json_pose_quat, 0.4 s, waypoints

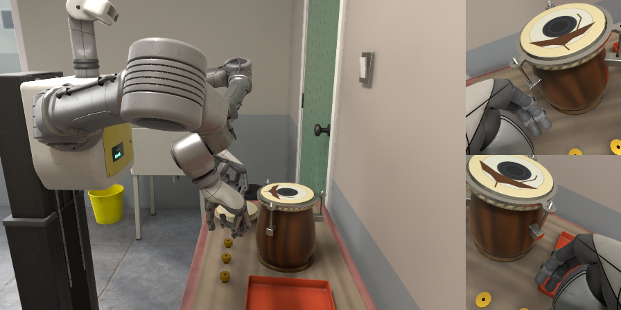R 423 -143 171, -19 22 -96, 97 -7 -21, 43, tips 14 21 134, 26 80 135, 7 80 135, -11 43 71. L 423 49 176, -18 -24 -95, -95 -22 24, 43, tips 14 -21 134, 25 -80 135, 7 -80 135, -11 -44 71. Base. Camera 481 -928 595, -4 96 -28, 100 4 -1
{"right": {"position": [0.423, -0.143, 0.171], "rotation": [0.147, -0.731, -0.666, -0.001], "gripper": 0.043, "thumb": [0.014, 0.021, 0.134], "index": [0.026, 0.080, 0.135], "middle": [0.007, 0.080, 0.135], "ring": [-0.011, 0.043, 0.071]}, "left": {"position": [0.423, 0.049, 0.176], "rotation": [0.152, 0.782, -0.604, 0.000], "gripper": 0.043, "thumb": [0.014, -0.021, 0.134], "index": [0.025, -0.080, 0.135], "middle": [0.007, -0.080, 0.135], "ring": [-0.011, -0.044, 0.071]}, "base": [0.000, 0.000, 0.000]}

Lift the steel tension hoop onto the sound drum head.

{"right": {"position": [0.428, -0.142, 0.230], "rotation": [0.244, -0.835, -0.493, -0.001]}, "left": {"position": [0.434, 0.064, 0.237], "rotation": [0.254, 0.867, -0.428, -0.002], "middle": [0.007, -0.081, 0.135]}}
